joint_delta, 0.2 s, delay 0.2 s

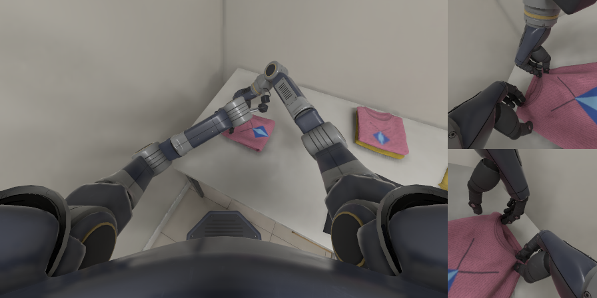R joints 14 64 -50 41 78 -77 -68, 621 -80 831, 0 0 -100, 16 99 0, 2, tips 16 32 124, 22 49 125, 6 49 127, -13 47 122, -28 49 109. L joints -1 50 -61 85 7 -101 74, 516 -22 854, 0 0 -100, -96 -29 0, 44, tips 15 -17 124, 21 -76 126, 4 -76 125, -13 -77 122, -28 -79 109. Torso joints 535. Base. Head 0 60. Camera 101 -1 1379, 50 0 -87, 0 -100 0

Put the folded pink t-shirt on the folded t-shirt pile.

R500500500499500500499498t503534485i496480490m499488493r500501500l500501500 L499481492481486528507501t500500500i500499499m500500500r500500500l500500500 B500500500 E500499
